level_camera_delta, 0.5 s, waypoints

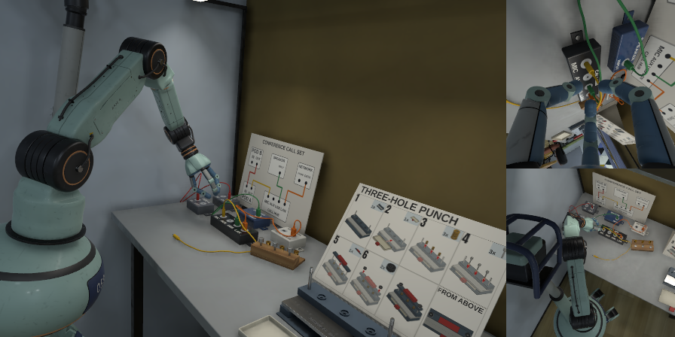R -113 416 1323, 56 82 -13, 82 -57 -2, 26, tips 0 -21 146, 18 10 146, -18 10 146. Base. Camera 539, 2 23 97, 100 -7 0

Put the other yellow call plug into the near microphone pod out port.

R482495463502513541499i500500500m500500500 B500500500
